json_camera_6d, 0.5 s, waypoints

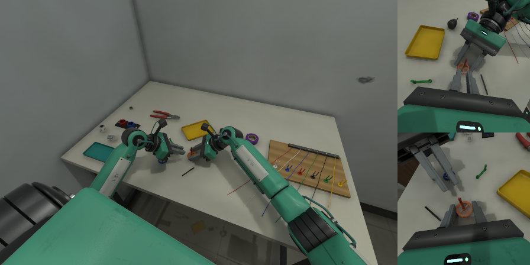R -29 98 772, -76 39 52, 13 -70 70, 41. L -75 76 729, 71 26 65, 36 65 -66, 14. Camera 1448, 0 -71 -70
{"right": {"position": [-0.029, 0.098, 0.772], "rotation": [-0.643, -0.598, -0.478, 0.125, -0.699, 0.704], "gripper": 0.041}, "left": {"position": [-0.075, 0.076, 0.729], "rotation": [0.599, -0.711, -0.369, 0.364, 0.652, -0.665], "gripper": 0.014}}

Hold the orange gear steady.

{"right": {"position": [-0.029, 0.098, 0.772], "rotation": [-0.644, -0.598, -0.478, 0.126, -0.698, 0.705], "gripper": 0.001}, "left": {"position": [-0.042, 0.071, 0.743], "rotation": [0.599, -0.710, -0.370, 0.365, 0.653, -0.664], "gripper": 0.014}}
